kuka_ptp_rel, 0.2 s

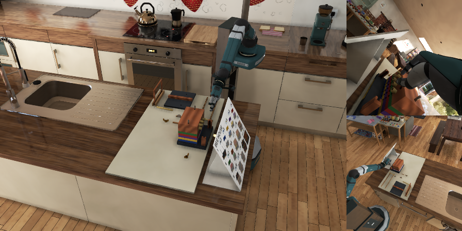R joints 83 48 80 -18 -8, 162 -779 183, -2 -54 -84, 21 -82 53, 6, tips 15 32 124, 15 61 125, 6 44 74. Torso joints 718. Base. Camera 801 -2129 1227, -45 67 -59, 84 54 -2

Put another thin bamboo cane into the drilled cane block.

PTP_REL {A1 1.18, A2 -3.49, A3 0.98, A4 11.14, A5 -1.03}
GRIP(6.2)
